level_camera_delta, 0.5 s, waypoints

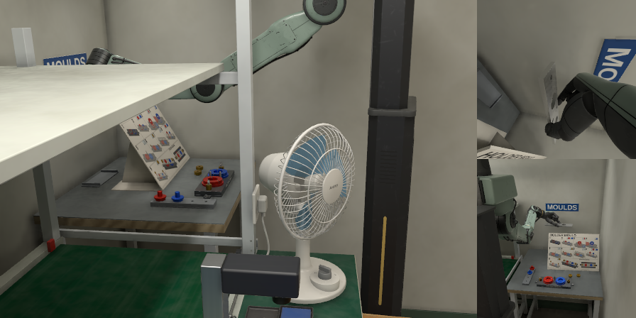R -506 255 1712, 20 59 78, -96 -5 28, 31, tips 19 22 149, 19 90 150, 8 54 76, -13 52 68. Base. Camera 1371, -1 27 96, 100 3 0

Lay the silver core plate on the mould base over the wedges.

R505495499500500501485t501529493i504471493m500500500r500500500 B408500500
